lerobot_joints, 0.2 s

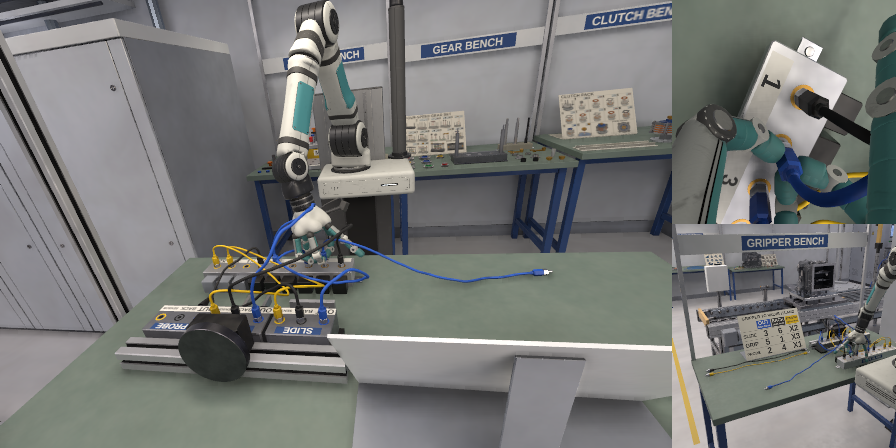R joints 17 19 129 28 33 -9, 470 -58 62, 11 22 -97, 86 -52 -2, 11, tips 0 -13 132, 100 -33 140, 9 12 131, -6 11 131, -90 -29 145. Torso joints 659. Base. Camera 1152 87 473, -90 -14 -41, -10 99 -11
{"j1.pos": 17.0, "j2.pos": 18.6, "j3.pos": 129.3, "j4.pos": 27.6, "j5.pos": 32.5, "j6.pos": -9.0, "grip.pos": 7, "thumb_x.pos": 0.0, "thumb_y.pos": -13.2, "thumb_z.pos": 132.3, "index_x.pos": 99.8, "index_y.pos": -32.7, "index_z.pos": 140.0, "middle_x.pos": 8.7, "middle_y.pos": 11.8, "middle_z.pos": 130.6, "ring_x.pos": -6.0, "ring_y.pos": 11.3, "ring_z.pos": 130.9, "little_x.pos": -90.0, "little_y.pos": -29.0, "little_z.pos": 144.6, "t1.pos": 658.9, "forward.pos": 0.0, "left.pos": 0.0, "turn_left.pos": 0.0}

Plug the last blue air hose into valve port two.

{"j1.pos": 17.0, "j2.pos": 19.6, "j3.pos": 128.7, "j4.pos": 26.9, "j5.pos": 32.7, "j6.pos": -8.4, "grip.pos": 0, "thumb_x.pos": 0.0, "thumb_y.pos": 6.8, "thumb_z.pos": 114.3, "index_x.pos": 99.8, "index_y.pos": -32.5, "index_z.pos": 140.2, "middle_x.pos": -1.1, "middle_y.pos": -1.4, "middle_z.pos": 118.5, "ring_x.pos": 1.2, "ring_y.pos": -2.6, "ring_z.pos": 118.6, "little_x.pos": -89.7, "little_y.pos": -28.6, "little_z.pos": 144.9, "t1.pos": 658.7, "forward.pos": 0.0, "left.pos": 0.0, "turn_left.pos": 0.0}
